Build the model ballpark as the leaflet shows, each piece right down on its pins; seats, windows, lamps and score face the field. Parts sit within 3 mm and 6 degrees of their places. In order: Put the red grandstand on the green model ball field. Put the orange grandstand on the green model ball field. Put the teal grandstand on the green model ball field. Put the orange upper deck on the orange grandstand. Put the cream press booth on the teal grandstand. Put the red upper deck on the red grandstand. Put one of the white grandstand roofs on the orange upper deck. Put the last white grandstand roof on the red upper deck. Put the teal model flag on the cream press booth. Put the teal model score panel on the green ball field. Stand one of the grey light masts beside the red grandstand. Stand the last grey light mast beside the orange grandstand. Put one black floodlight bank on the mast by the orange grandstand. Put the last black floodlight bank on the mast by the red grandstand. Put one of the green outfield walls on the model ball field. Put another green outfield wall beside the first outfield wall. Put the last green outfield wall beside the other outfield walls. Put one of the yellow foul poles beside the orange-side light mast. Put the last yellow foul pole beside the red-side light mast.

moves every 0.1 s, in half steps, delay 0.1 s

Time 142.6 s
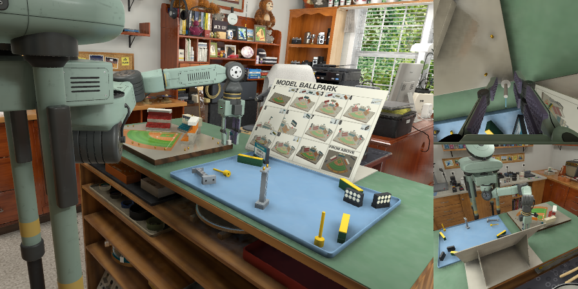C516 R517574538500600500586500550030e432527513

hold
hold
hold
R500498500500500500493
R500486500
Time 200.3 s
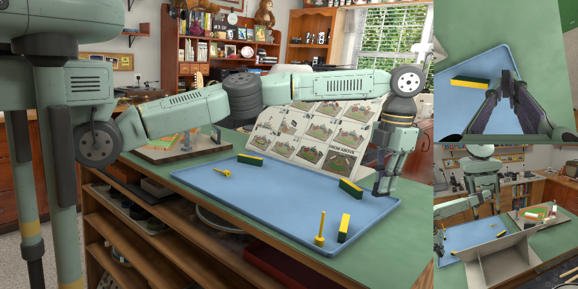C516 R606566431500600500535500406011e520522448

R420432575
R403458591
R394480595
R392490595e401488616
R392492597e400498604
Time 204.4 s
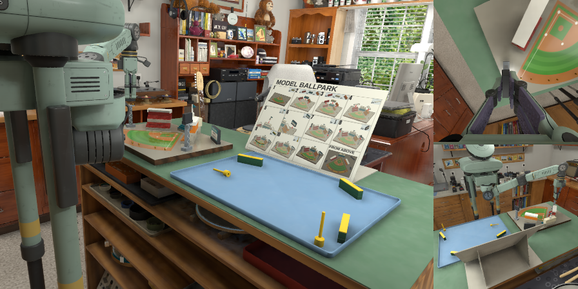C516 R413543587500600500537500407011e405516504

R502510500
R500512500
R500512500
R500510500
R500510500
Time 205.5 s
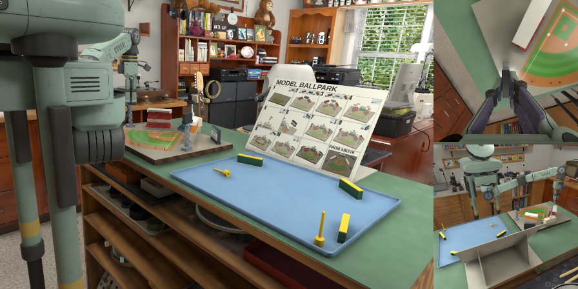C516 R414547587500600500538500407011e401518503

R500500500
hold
hold
hold
R500500500500500500519
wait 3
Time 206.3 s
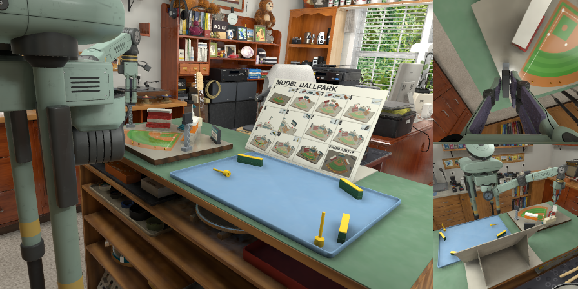C516 R414547587500600500538500407022e401518503

hold
hold
R500486500
R500452500
R513426487500498500500
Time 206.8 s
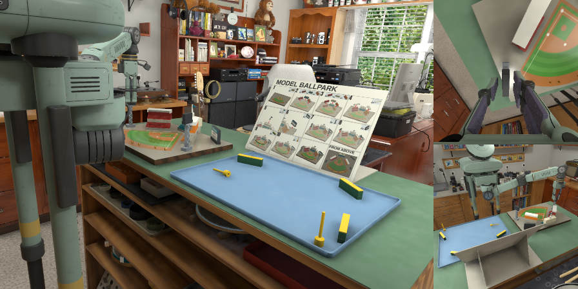C516 R414546587500600500538500407030e402517503

R541420454500494500500
R565440422500492500500
R579468401500490500500
R589490390500488498500
R591502392498488498500
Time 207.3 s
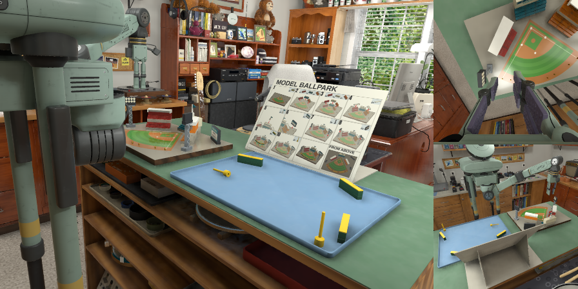C516 R428531570499600501544501410030e396510497

R591506392498488498500e467504481
R590508390498488498500e478512493
R590506390495488497500e489510498
R590506390495488497500e500504502
R592506388498488498500e510500506
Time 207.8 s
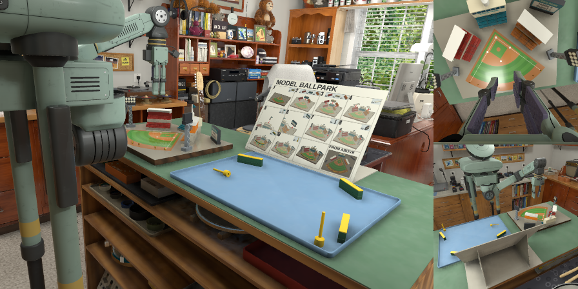C516 R454532539499600501554501416030e387510492

R592506390498488498500e519498512
R592506390498488498500e528492516
R591506392498488498500e540492522
R592506390498488498500e548488522
R590506390498488498500e558484522
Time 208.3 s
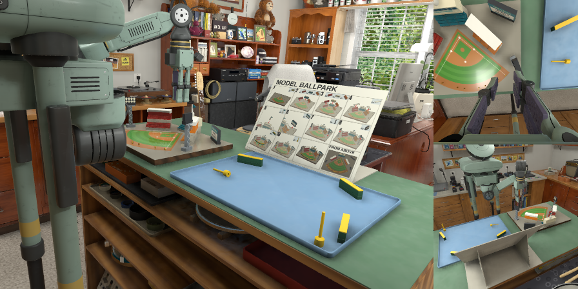C516 R475533513499600501562502421030e393509495

R592506390498488498500e569482524
R594504389498488498500e578472520
R592506390498488498500e582464511
R590506390498488498500e596478518
R592506388498488498500e617500528
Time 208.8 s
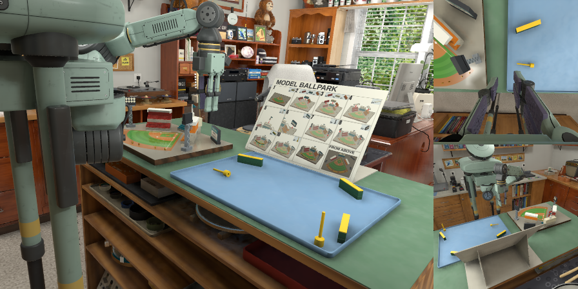C516 R498535484499600501570502429030e412501499

R592506390498488498500e633512526
R592506390498488498500e635504509
R592506390498486498500e638504496
R594506387498486498500e649512488
R590506390500488498500e639506471
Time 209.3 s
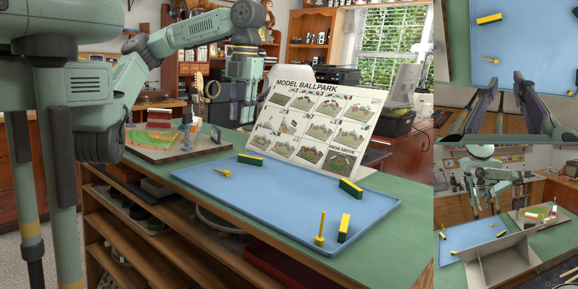C516 R522536456499600501578501437030e445501502

R592506390500488498500e638508457
R590506390500488498500e625504446
R590506390498488498500e627516437
R594506389499488496500e620512422
R594510389500488498500e605506411
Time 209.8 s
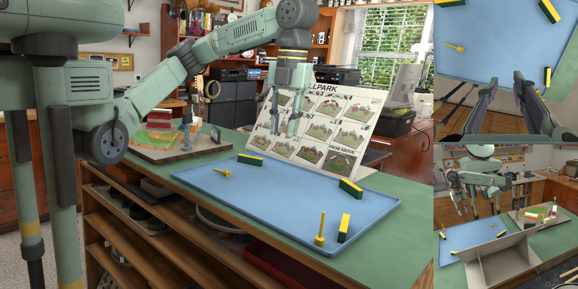C516 R545537427499600500584501446030e481502489

R590514390500488498500e592500404
R587530395500488498500
R578562407499490496500
R562592427499492496500
R543616452
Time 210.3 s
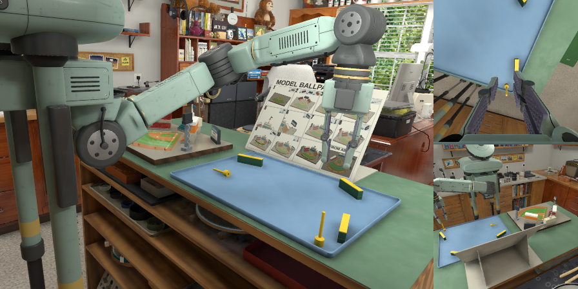C516 R567546401499600501589501454030e505505465

R525616472498498498500
R512594487
R503562497
R500532500
R500512500
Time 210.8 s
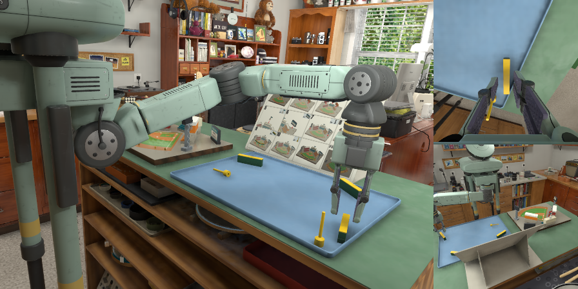C516 R571570396499600500590501456030e512516463

hold
hold
hold
R502512500
R503524497
R503528497
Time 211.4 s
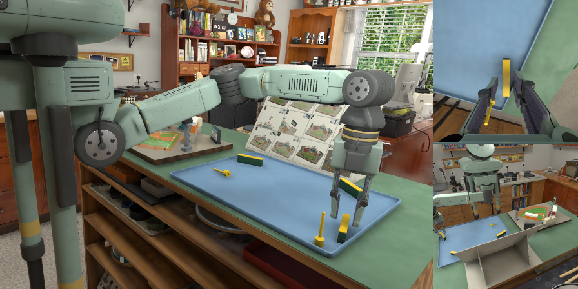C516 R572571396500600500590500456030e512517463

R502522500
R500512500
R498506500
R500502500
hold
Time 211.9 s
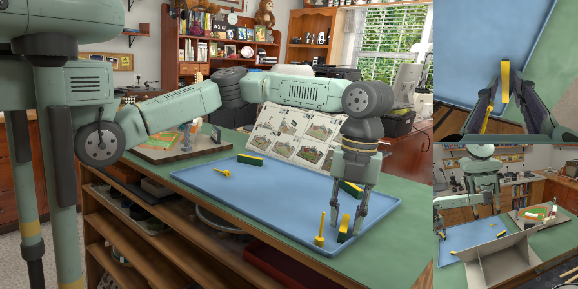C516 R572576395500600500590500456030e513519463

R500500500
hold
R500500500500500500478
hold
hold
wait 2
